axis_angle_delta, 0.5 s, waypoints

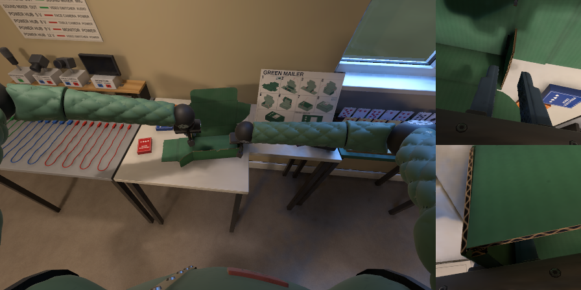R 761 -110 25, 49 2 -87, -4 100 0, 13. L 741 128 110, 42 1 -91, -5 100 -1, 24. Base. Head 0 50. Camera 140 0 753, 64 0 -77, 0 -100 0

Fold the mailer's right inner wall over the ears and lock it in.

right position: 0.0 0.0 -0.5; rotation: 0.21 -0.97 0.15 0.9; gripper: 0.8
left position: -3.6 8.9 -3.1; rotation: -0.08 1.00 0.00 20.4; gripper: 9.4
base: 0.0 0.0 -0.1
